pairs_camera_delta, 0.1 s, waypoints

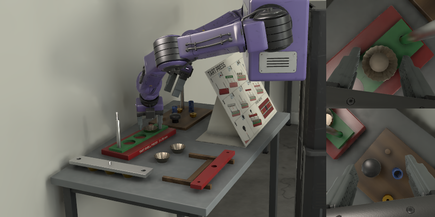R 35 -69 2152, -36 92 13, -36 -27 90, 74. L -48 61 2017, 0 71 70, 100 -6 6, 62. Base. Camera 723, -4 -95 -30

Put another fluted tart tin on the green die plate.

R: position x=+3 y=+9 z=-31 rotation rx=+0.0 ry=+0.0 rz=-0.4 | L: position x=+1 y=-19 z=-41 rotation rx=-0.2 ry=-6.0 rz=-1.9
